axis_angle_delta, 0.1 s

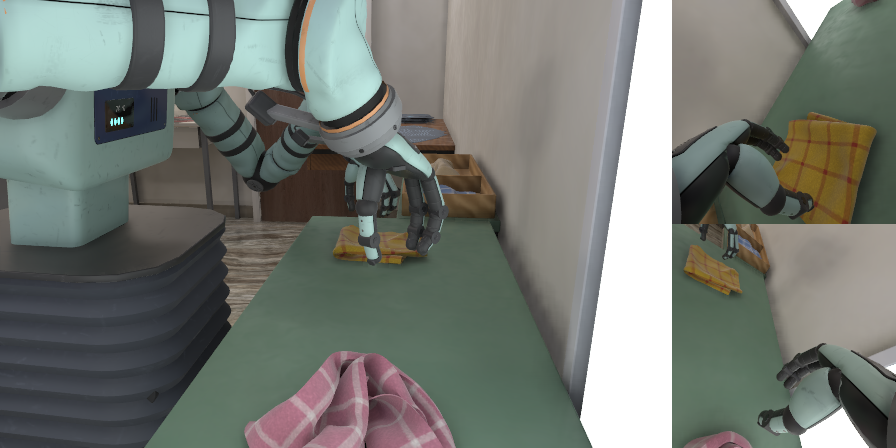R 474 -226 142, -1 0 -100, 70 71 -1, 39, tips 13 14 105, 18 65 105, 4 65 105. L 410 190 64, 0 -1 -100, -91 42 0, 52, tips 12 -7 104, 18 -72 105, 3 -72 105. Base. Camera 489 -668 297, -15 95 -29, 99 15 -1

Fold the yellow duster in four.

right position: 0.0 0.0 0.0; thumb: 0.0 -0.1 0.0; index: 0.0 0.0 0.0; middle: 0.0 0.1 0.0
left position: 0.8 0.3 0.3; rotation: 0.88 0.43 0.21 0.3; gripper: 5.3; thumb: 0.0 0.0 0.0; index: 0.0 0.0 0.0; middle: 0.0 0.0 0.0
base: 0.0 0.0 0.0
